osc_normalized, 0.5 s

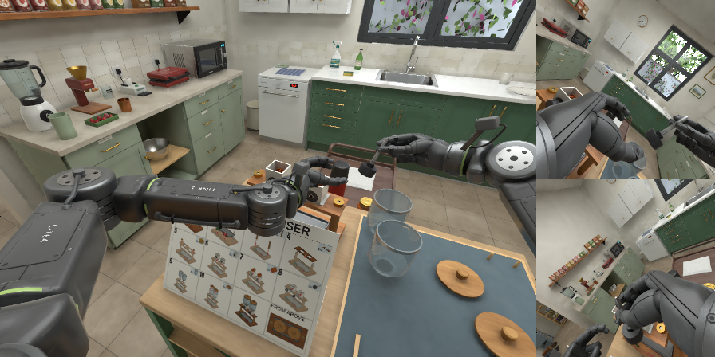R 651 9 403, -27 95 -19, 96 25 -12, 2, tips 12 30 104, 20 44 105, 4 45 105, -9 36 47, -19 35 43. L 591 89 354, 61 -77 -17, -78 -62 1, 51, tips 13 -7 104, 20 -71 105, 5 -71 105, -8 -34 55, -18 -33 50. Base. Head 25 36. Camera 135 37 656, 73 34 -59, 42 -91 0

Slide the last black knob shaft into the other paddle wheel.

[-0.016, 0.031, 0.002, 0.002, -0.007, 0.022, 0.99, 0.000, 0.000, 0.000, 0.000, 0.000, 0.000, 0.000, 0.000, 0.000, 0.000, 0.000, 0.000, 0.000, 0.000, 0.000, -0.002, 0.007, -0.005, -0.017, -0.001, 0.006, -0.27, 0.000, 0.000, 0.000, 0.000, 0.000, 0.000, 0.000, 0.000, 0.000, 0.000, 0.000, 0.000, 0.000, 0.000, 0.000, 0.000, 0.000, 0.000, 0.000, 0.000]
